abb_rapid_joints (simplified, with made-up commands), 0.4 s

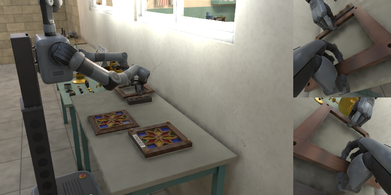R joints 50 10 -44 60 65 -59 -41, 622 77 845, 1 2 -100, 21 98 3, 16, tips 17 24 108, 26 67 109, 6 44 69, -13 40 61. L joints 42 41 -29 56 91 -77 -80, 628 294 847, 1 -3 -100, -14 99 -3, 15, tips 17 -23 108, 26 -67 109, 6 -44 68, -13 -40 61. Torso joints 712. Base. Camera -137 -1606 1547, 41 84 -37, 90 -44 -2
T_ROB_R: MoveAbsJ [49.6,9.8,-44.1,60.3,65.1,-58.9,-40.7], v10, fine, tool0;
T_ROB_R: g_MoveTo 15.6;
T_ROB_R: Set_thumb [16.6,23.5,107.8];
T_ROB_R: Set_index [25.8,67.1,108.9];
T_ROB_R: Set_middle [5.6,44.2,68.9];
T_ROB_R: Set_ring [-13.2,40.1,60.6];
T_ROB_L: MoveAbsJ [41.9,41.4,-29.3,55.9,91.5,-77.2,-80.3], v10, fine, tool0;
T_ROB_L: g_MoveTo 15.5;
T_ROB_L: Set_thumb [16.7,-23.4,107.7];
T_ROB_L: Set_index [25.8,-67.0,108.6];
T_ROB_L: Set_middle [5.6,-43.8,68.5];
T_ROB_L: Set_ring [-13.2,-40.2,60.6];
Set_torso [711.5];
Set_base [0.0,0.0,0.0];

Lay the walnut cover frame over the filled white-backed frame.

T_ROB_R: MoveAbsJ [46.0,16.0,-42.5,74.3,63.5,-64.2,-34.8], v150, fine, tool0;
T_ROB_R: g_MoveTo 0.6;
T_ROB_R: Set_thumb [19.1,38.0,102.9];
T_ROB_R: Set_index [24.8,52.4,102.4];
T_ROB_R: Set_middle [5.6,44.2,64.9];
T_ROB_R: Set_ring [-13.2,41.1,57.7];
T_ROB_L: MoveAbsJ [37.8,46.9,-28.9,71.0,93.0,-77.0,-71.0], v200, fine, tool0;
T_ROB_L: g_MoveTo 0.5;
T_ROB_L: Set_thumb [19.0,-36.9,102.9];
T_ROB_L: Set_index [24.8,-52.2,101.9];
T_ROB_L: Set_middle [5.6,-43.9,64.5];
T_ROB_L: Set_ring [-13.3,-41.3,57.6];
